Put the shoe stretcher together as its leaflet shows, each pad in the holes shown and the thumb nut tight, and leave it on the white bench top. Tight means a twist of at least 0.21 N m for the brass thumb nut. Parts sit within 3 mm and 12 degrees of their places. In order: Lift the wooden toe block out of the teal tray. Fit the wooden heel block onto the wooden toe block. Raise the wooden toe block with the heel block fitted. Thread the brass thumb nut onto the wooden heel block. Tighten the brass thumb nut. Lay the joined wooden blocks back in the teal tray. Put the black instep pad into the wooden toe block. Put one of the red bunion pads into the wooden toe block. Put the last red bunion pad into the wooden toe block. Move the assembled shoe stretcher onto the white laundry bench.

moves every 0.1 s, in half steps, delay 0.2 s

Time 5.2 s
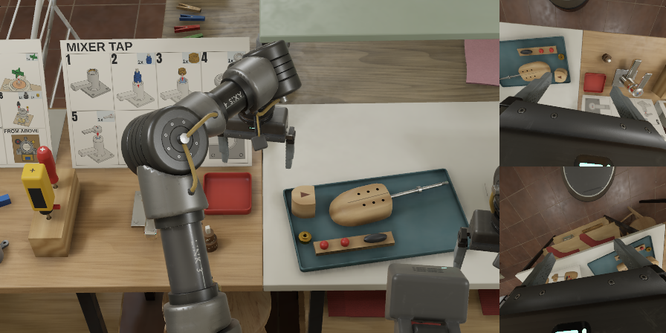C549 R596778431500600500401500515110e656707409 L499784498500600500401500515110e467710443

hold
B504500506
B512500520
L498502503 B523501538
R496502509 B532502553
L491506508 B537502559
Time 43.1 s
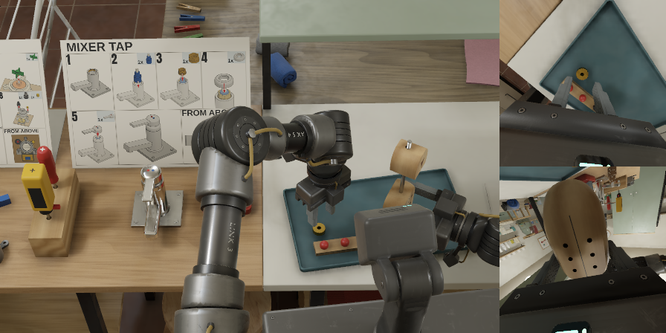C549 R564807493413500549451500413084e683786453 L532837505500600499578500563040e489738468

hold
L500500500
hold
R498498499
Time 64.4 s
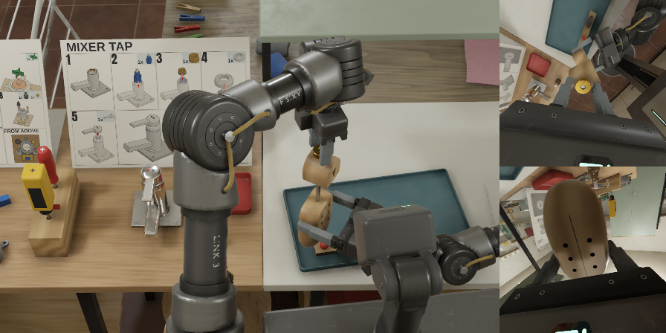C549 R524807488413501549451500413084e644801478 L527766486500600500542500409038e484696436

L501500498499380502500e502502501
L501500498500382500500e500500497
L500500500502382501500e500500497
L498500499502380501500e500500500
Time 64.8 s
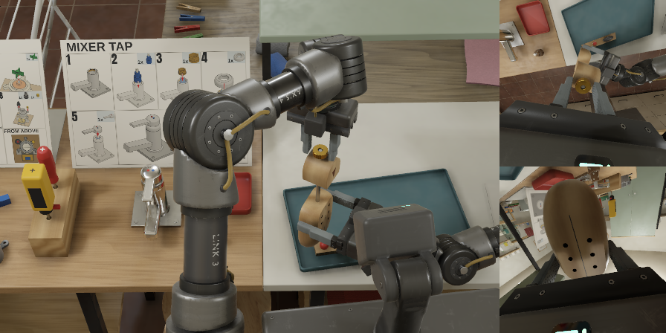C549 R524808488413501549451500413084e644801478 L527766486500600499595499470038e484697437

L498500499500380500500e500500503
L500498500500380500500e500500500
L500498500500380500500e502500501
L501500498499380502500e502500501
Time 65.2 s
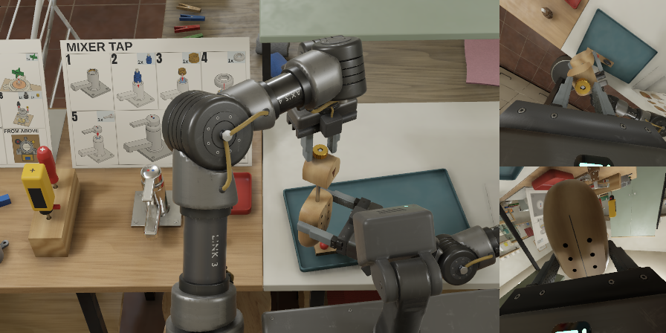C549 R524807488413501549451500413084e644801478 L527766486500600500587500549038e483697437

L500500497499380502500e502500501
L501500498500382500500e501500498
L500500500500382500500e498500499
L498498499500382500500e499500502
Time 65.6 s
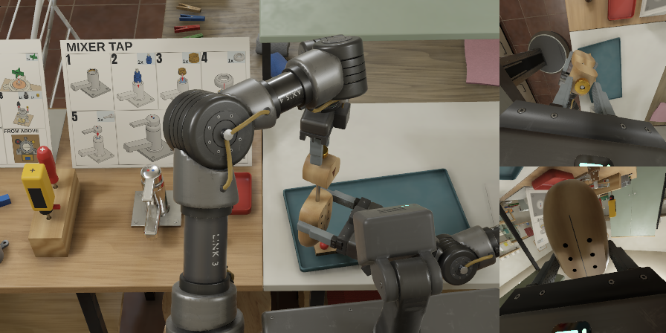C549 R524807488413501549451500413084e644801478 L527766486500600499522501597038e484697437

L498498499500380500500e500498500
L501500498500380500500e501498498
L501500498499380502500e502498497
L501500498500406500500
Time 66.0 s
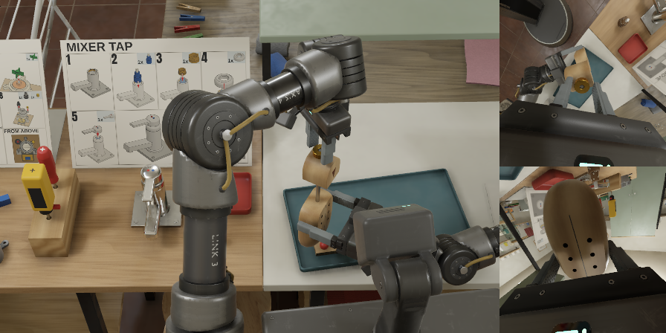C549 R524808488413501549451500413084e644801478 L527765487500600500444500583038e483697437

L498500499500448500500
hold
hold
L501498498
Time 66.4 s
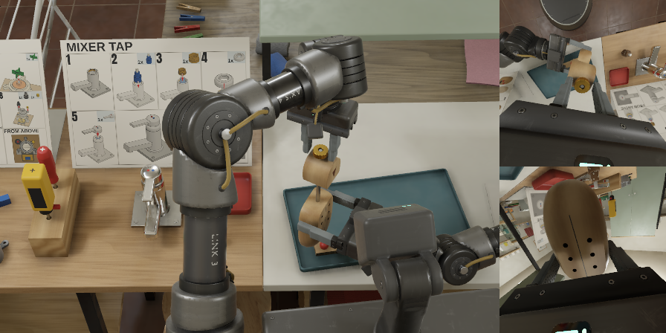C549 R524807488413501549451500413084e644801478 L527766486500600500409500542038e483697438

L501498498500500500462
hold
hold
hold
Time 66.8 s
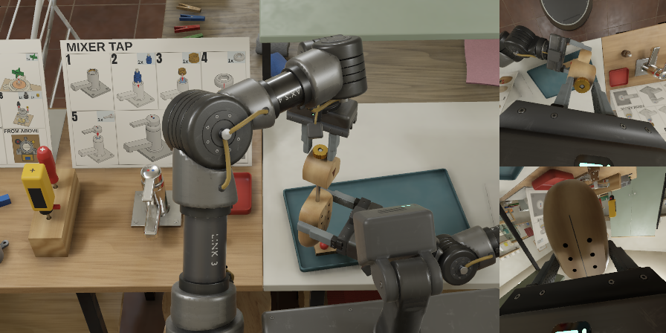C549 R524808488413501549451500413084e644801478 L527765486500600499409501542029e483697438

hold
L501500498
hold
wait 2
L500500500500546500500e505490484
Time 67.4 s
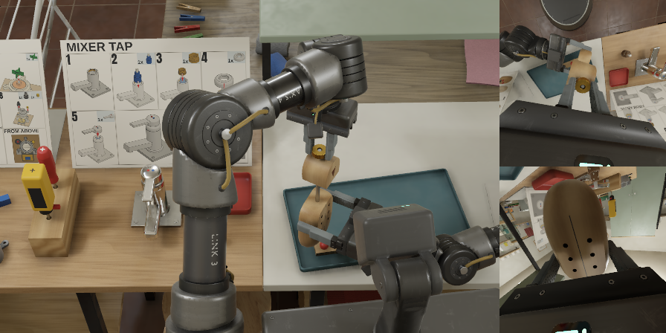C549 R524808488413501549451500413084e644801478 L527766486500600499409500542027e483697438

L500500500500592500500
L500500497500618500500
L500500497501622498500
L498500499500620500500
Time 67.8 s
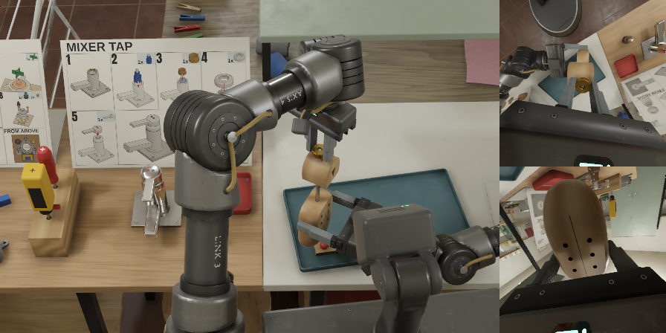C549 R524808488413501549451500413084e644801478 L527766487500600499433501574027e484695435

L498500499500620500500
L501500498500618500500e507492488
L501500498500620500500
L501500498500620500500e503500500
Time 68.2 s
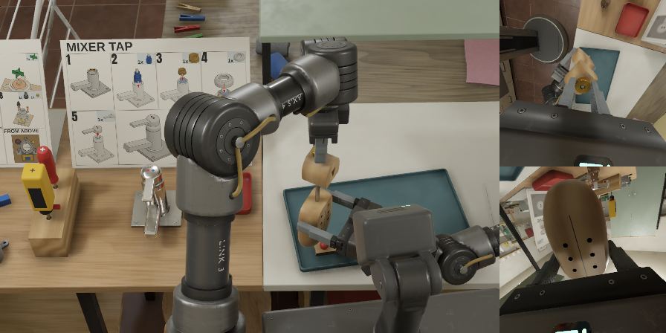C549 R524808488413501549451500413084e644801478 L527766487500600500510500600027e486693431

L498500499500620500500e499502502
L498500499500618500500e499502504
L498500499500620500500e500502503
L498500499500620500500e503502502
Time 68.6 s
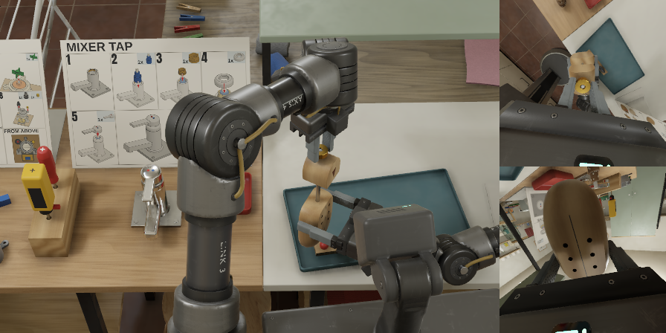C549 R524808488413501549451499413084e644801478 L527766486501600500580500560027e486692430

L500500500500622500500
L500500500500620500500e507498498
L500500497502620501500e504500501
L500500497502620501500e502500504
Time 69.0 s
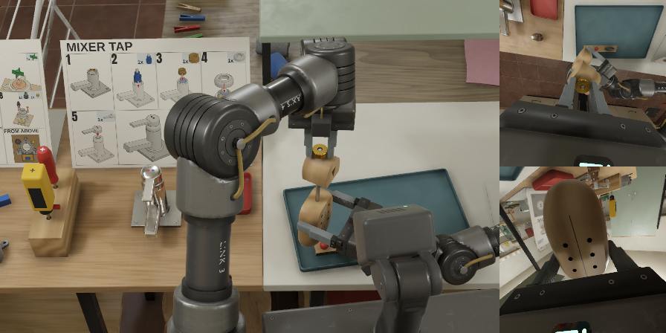C549 R524808488413501549451499413084e644801478 L527766487501600500598499481027e486692430

L498500499500618500500e503500500
L498500499500620500500e504500501
L500500500500622500500e506500499
L500500500502620501500e504498501
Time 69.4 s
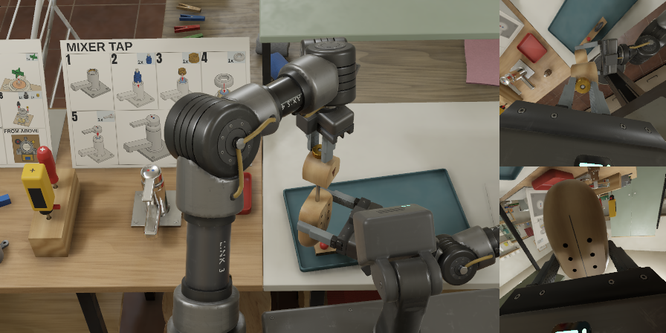C549 R524808488413501549451500413084e644801478 L527766486501600499553499415027e486692430

L500500500502620501500e503500500
L498500499500620500500e500500500
L498500499500620500500e501500498
L498500499500620500500
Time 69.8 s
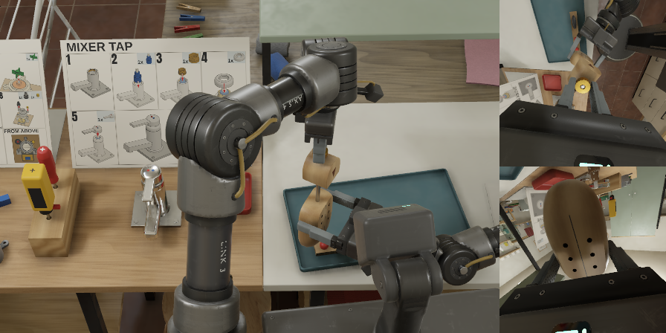C549 R524808488413500549451500413084e644801478 L527766486500600500473500404027e486692430

L501500498500612500500
L501500498500574500500
hold
L500500500500506500500
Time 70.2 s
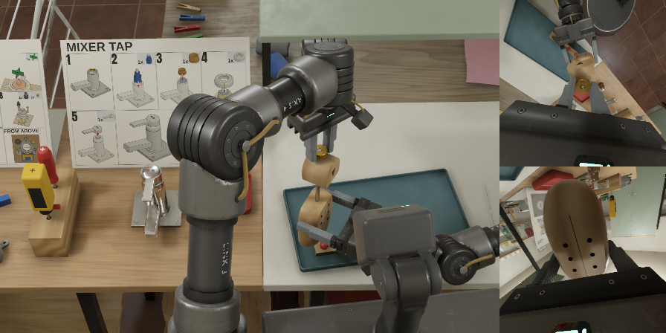C549 R524808488413501549451500413084e644801478 L527766486500600499413500451027e487691428

hold
hold
hold
hold
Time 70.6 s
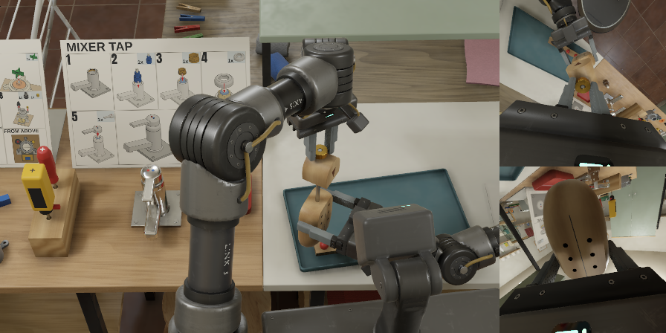C549 R524808488413501549451500413084e644801478 L527766487500600499410500457027e488691427

L500500497500500500511
L498500499
hold
L500498500
L501498498500474500500
L501498498500430500500
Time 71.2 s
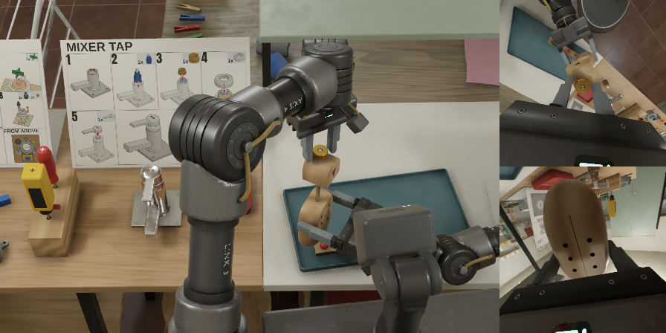C549 R524807488413501549451500413084e644801478 L527766486500600499410500457038e487691427

L500500500500396500500
L500500500500382500500
L500500500499380502500
L501500498499380502500
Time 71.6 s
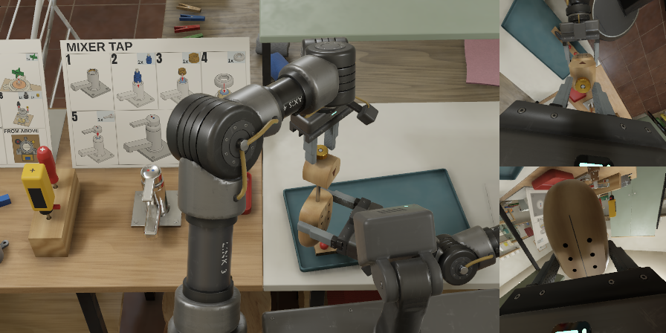C549 R524807488413501549451500413084e644801478 L527766486501600499434500425038e486692430

L501500498500382503500
L500500497502380501500
L498498499500380500500
L498498499500380500500e498506509
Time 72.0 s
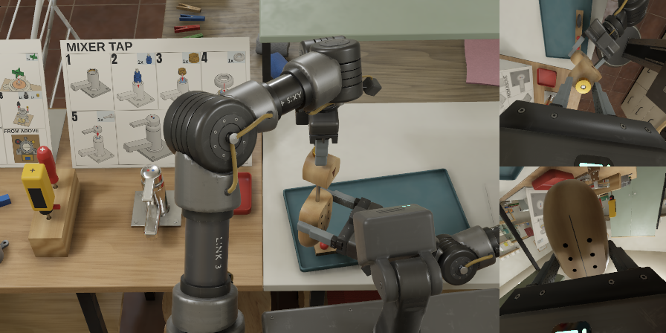C549 R524808488413501549451500413084e644801478 L527766486500600499510499401038e484695435

L500500500499380502500e504500501
L501500498499380502500e505496494
L501500498500378500500e501498498
L500500497502380501500e500498497
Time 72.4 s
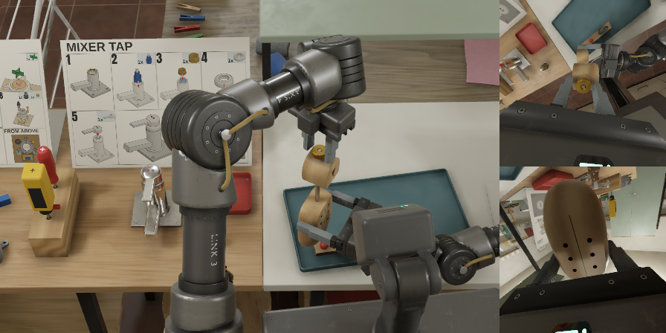C549 R524808488413501549451500413084e644801478 L527766487500600499580499440038e483697437

L498500499500378500500e500498500
L498500499500380500500e502500501
L500500500500380500500e500502503
L501498498499380502500e502500501
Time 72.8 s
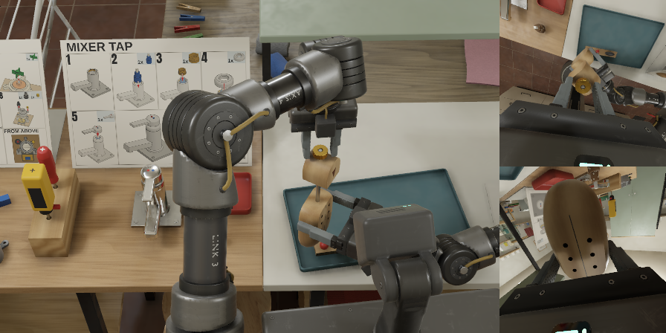C549 R524807488413501549451500413084e644801478 L527766486500600500598500519038e483696437

L501498498499380502500e503498500
L500500500500380500500e500500500
L500500500500380500500e499502502
L498500499500380500500e500500500
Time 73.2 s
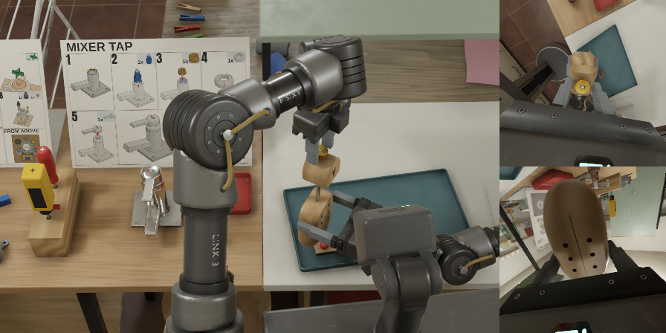C549 R524807488413501549451500413084e644801478 L527766486500600499551500586038e484696437

L500500497499380502500e501498498
L501500498499378502500e500500500
L501498498500380500500e500502503
L500500500500380500500e499502502
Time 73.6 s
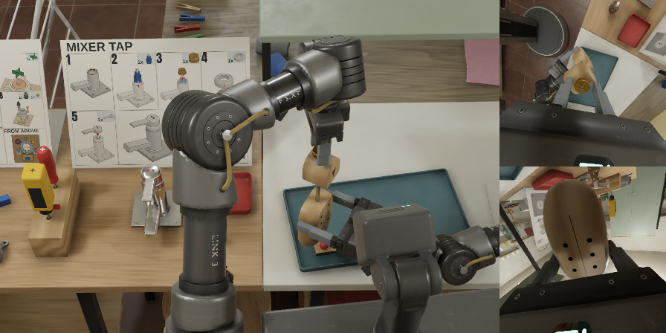C549 R524808488413501549451500413084e644801478 L527766486500600499472501596038e483697437

L498500499500404500500
L498498499500448500500
hold
hold
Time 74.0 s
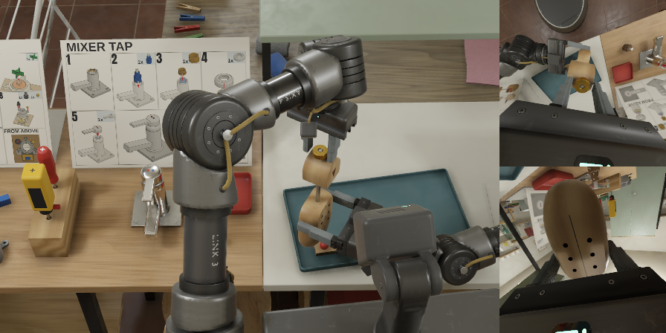C549 R524808488413501549451500413084e644801478 L527766486500600499412501548038e483697437

L501500498
L501500498500500500462
hold
hold
hold
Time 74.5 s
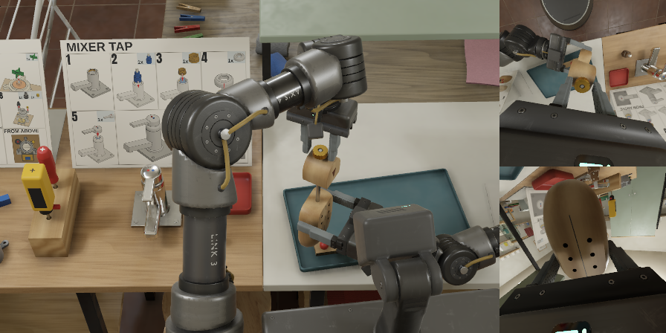C549 R524807488413501549451500413084e644801478 L527766486501600500409501541038e483697438

hold
hold
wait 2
L500500500500548500500
L500500500500594500500
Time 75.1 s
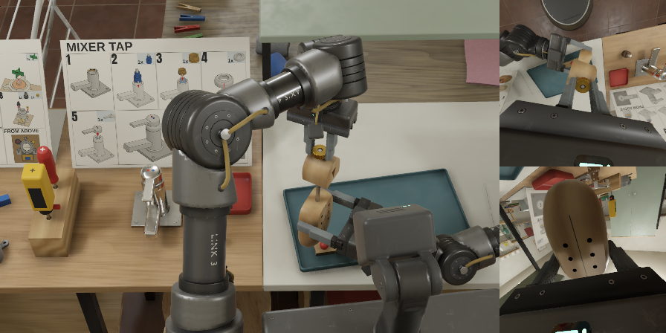C549 R524808488413501549451500413084e644801478 L527766486501600500409501541026e483697438

L500500497500618500500e510480473
L500500497500620500500
L500500497500620500500
L498500499500620500500
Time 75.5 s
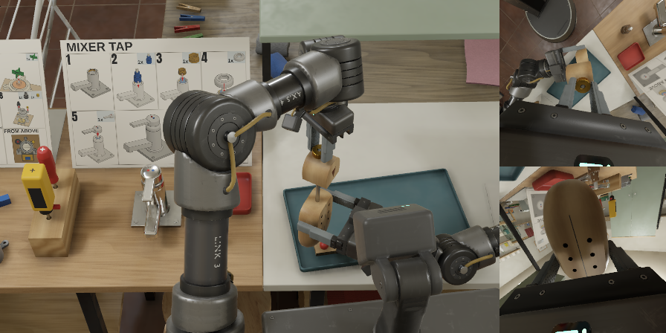C549 R524808488413501549451500413084e644801478 L527766487500600499449501586026e484695435

L500500500500620500500
L500500500500620500500e504494491
L500500497500620500500e500500500
L498500499500620500500e496502502
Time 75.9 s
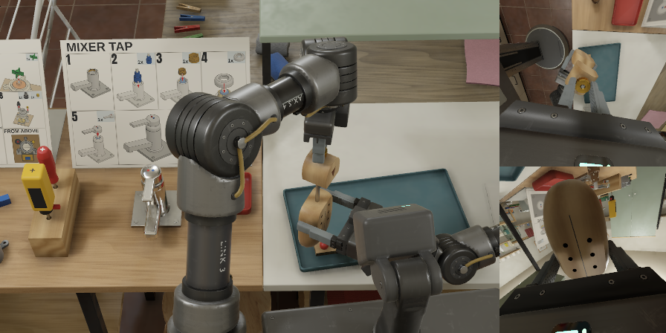C549 R524808488413501549451499413084e644801478 L527766487500600499529501596026e486692430

L498500499500620500500
L498500499500620500500e501500498
L500500497500622500500e500502503
L500500500500622500500e499502504
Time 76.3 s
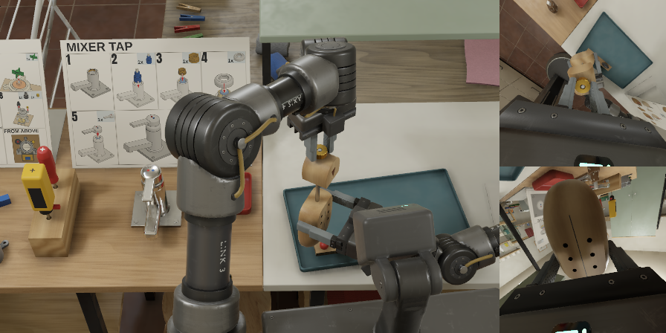C549 R524808488413501549451499413084e644801478 L527766487500600500590500543026e486692430

L500500500500620500500e502502501
L500500500500620500500e503500500
L498500499500622500500e504500498
L500500497500620500500e503498500
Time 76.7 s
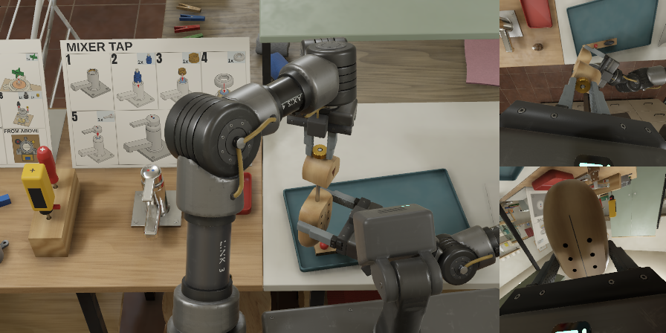C549 R524808488413501549451499413084e644801478 L527766486501600500593499462026e486692430

L500500497500620500500e503500500
L500500500500620500500e503500500
L500500500500620500500e503500500
L500500500500620500500e502500501
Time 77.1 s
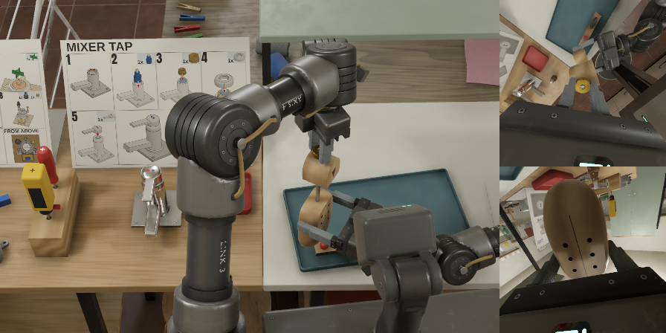C549 R524808488413501549451500413084e644801478 L527766486500600500535500406026e486692430

L498500499500620500500e501500498
L498500499500620500500e502498497
L498500499500620500500
L500500497500612500500
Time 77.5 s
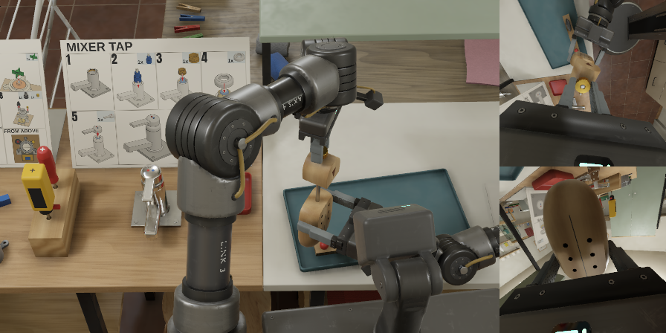C549 R524808488413501549451500413084e644801478 L527766487501600500454500411026e486692430

L501500498500574500500
L501500498500532500500
hold
hold
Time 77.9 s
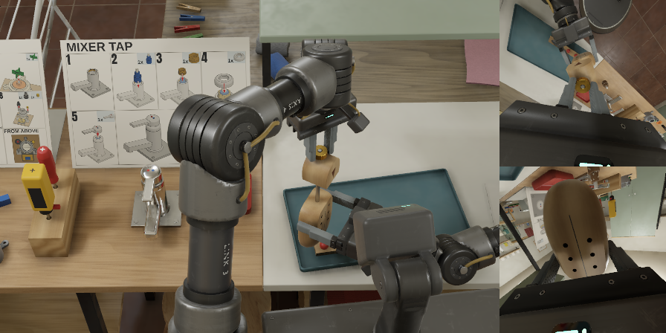C549 R524808488413501549451500413084e644801478 L527766486501600500410501456026e487690427

L498500499500500500512
hold
L501498498
hold
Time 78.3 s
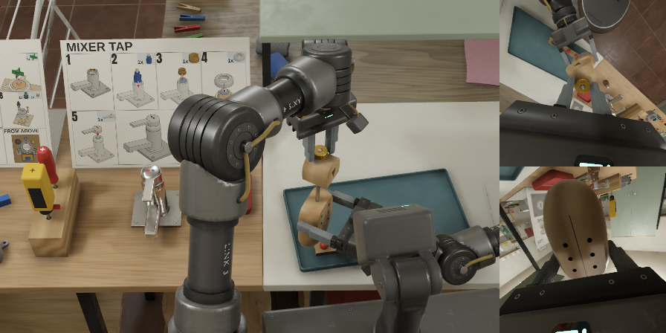C549 R524807488413501549451500413084e644801478 L527766486501600500410501457037e487690427

L500498500499492502500
L498498499499456502500
L500498500500416500500
L501500498502392501500
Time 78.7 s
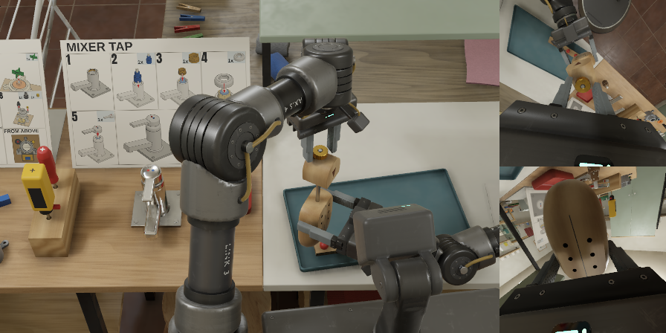C549 R524807488413501549451500413084e644801478 L527766486500600499412500453038e488690427

L500500500500388500500
L498500499500386500500
L500500500500388500500
L501500498499388502500
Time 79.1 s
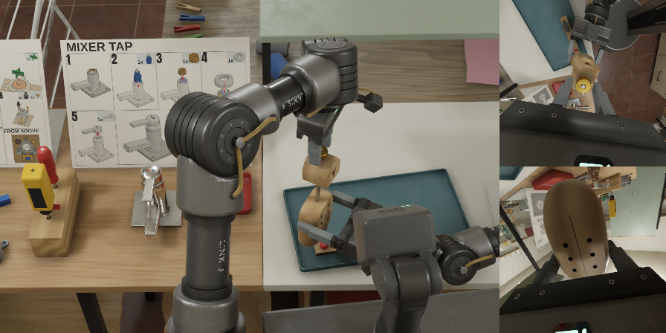C549 R524807488413501549451500413084e644801478 L527766486501600500465500406038e486692431

L501500498499386502500
L501500498499386502500
L498500499502388501500e497508510
L498500499502388501500e500500500
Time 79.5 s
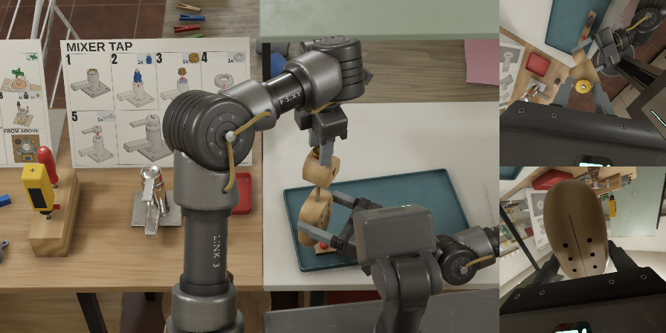C549 R524807488413501549451500413084e644801478 L527766487500600499542499409038e484696436

L500498497500386500500e502496494
L502498497500386500500e502498497
L501500498499388502500
L500500500499388502500e500502503
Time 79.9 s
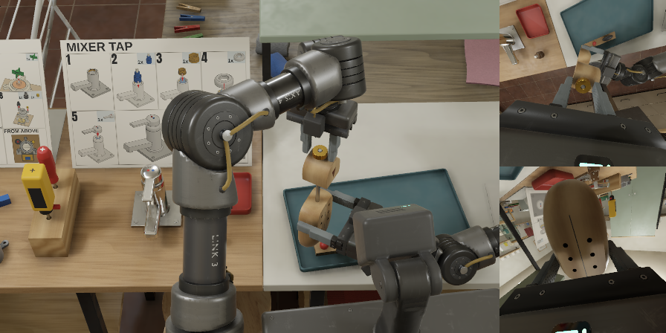C549 R524807488413501549451500413084e644801478 L527766486501600500594499465038e483697437

L499500502500386500500e498498499
L498498499502386501500e498496496
L500498497500388500500e500500500
L501500498500386500500e501498498
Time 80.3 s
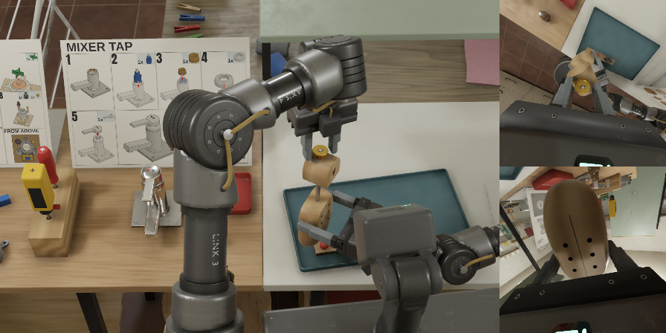C549 R524808488413501549451500413084e644801478 L527766487500600500591500542038e483697437

L500500500500386500500e501498498
L500500500499386502500e500500500
L500500497500386500500e502500501
L500500497500386500500e500500500
